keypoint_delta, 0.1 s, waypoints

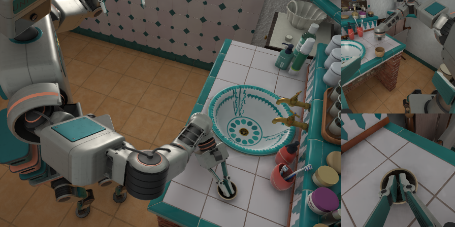R 210 891 306, 41 63 -66, -85 0 -53, 8. L -183 552 924, 27 38 -89, -96 7 -26, 144. Camera 917, 0 80 59, 100 0 0

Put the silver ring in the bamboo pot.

R500500499493502497506502505 L500500500
